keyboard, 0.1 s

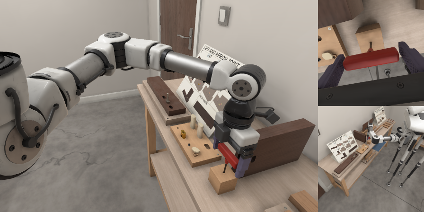R 180 393 374, -1 100 0, 29 1 -96, 95. Base. Camera 507, -1 52 86, 100 2 0

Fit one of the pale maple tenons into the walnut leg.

> r16 w1 q1
